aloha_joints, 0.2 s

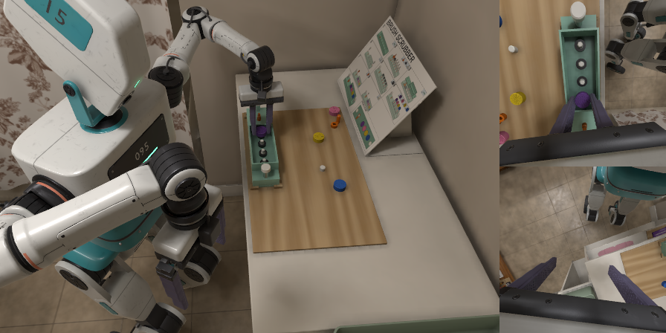R joints 142 37 -113 98 -49 96 -126, 400 -184 284, 0 0 -100, 0 100 0, 128. L joints 75 107 -70 134 -83 91 -28, 254 419 71, 0 0 -100, -83 -56 0, 36. Torso joints 273. Base. Camera 641 -458 926, -30 61 -73, 91 42 -2
[1.307, 1.875, -1.224, 2.347, -1.446, 1.581, -0.495, 0.28, 2.483, 0.654, -1.978, 1.706, -0.858, 1.683, -2.197, 1.00, 0.273, 0.000, 0.000, 0.000]

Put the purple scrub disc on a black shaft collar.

[1.307, 1.872, -1.223, 2.346, -1.446, 1.582, -0.494, 0.40, 2.483, 0.654, -1.978, 1.706, -0.858, 1.683, -2.197, 1.00, 0.273, 0.000, 0.000, 0.000]
